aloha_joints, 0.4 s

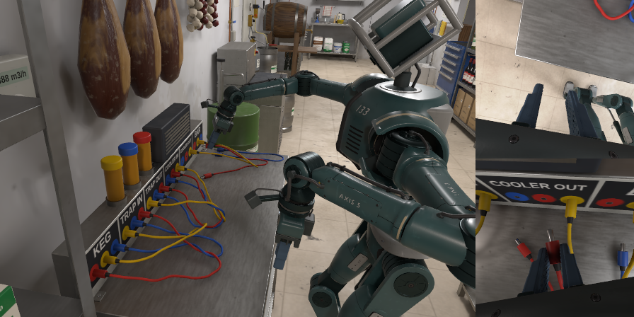R joints 88 49 -94 84 82 -61 19, 605 -265 106, 39 14 -91, 31 -95 -1, 16. L joints 97 103 -93 138 87 -88 36, 286 379 142, 14 0 -99, 1 -100 0, 32. Torso joints 438. Base. Camera 273 1003 647, 16 -90 -42, -98 -19 3
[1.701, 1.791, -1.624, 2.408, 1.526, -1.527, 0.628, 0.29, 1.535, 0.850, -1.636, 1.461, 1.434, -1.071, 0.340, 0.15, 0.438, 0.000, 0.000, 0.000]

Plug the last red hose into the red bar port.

[1.705, 1.790, -1.619, 2.407, 1.531, -1.534, 0.628, 0.29, 1.552, 0.926, -1.688, 1.430, 1.371, -1.073, 0.552, 0.00, 0.436, 0.000, 0.000, 0.000]
